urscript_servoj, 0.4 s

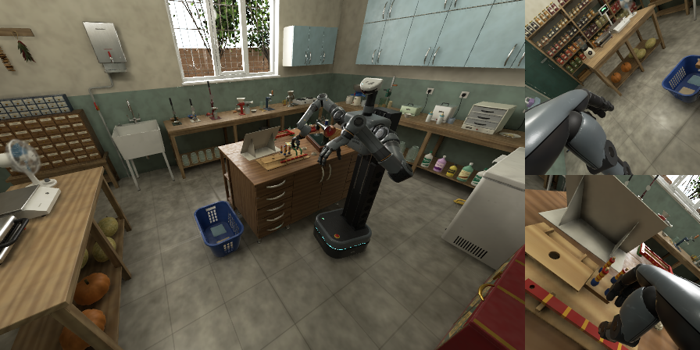R joints 37 111 -60 129 -123 77 -58, 368 -427 147, 0 0 -100, 25 -97 0, 34, tips 17 21 124, 26 72 125, 6 73 125, -13 40 67. L joints 29 64 5 127 64 -103 39, 519 314 409, 0 0 -100, -100 0 0, 96, tips 17 13 122, 29 -106 123, 6 -107 125, -18 -107 121. Torso joints 702. Base. Camera 1110 1101 895, -22 -82 -53, -96 28 -2
servoj([0.6499, 1.9313, -1.0445, 2.2600, -2.1533, 1.3426, -1.0163]) # right
rq_move(164) # right
set_thumb([0.017, 0.021, 0.124]) # right
set_index([0.026, 0.072, 0.125]) # right
set_middle([0.006, 0.073, 0.125]) # right
set_ring([-0.013, 0.040, 0.067]) # right
servoj([0.5072, 1.1232, 0.0870, 2.2192, 1.1137, -1.7983, 0.6783]) # left
rq_move(0) # left
set_thumb([0.017, 0.013, 0.122]) # left
set_index([0.029, -0.106, 0.123]) # left
set_middle([0.006, -0.107, 0.125]) # left
set_ring([-0.018, -0.107, 0.121]) # left
set_torso([0.702])
set_base([0.000, 0.000, 0.0000])

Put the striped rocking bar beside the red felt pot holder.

servoj([0.5649, 1.7541, -1.1011, 2.1665, -2.3297, 1.3322, -0.9257]) # right
set_thumb([0.017, 0.022, 0.124]) # right
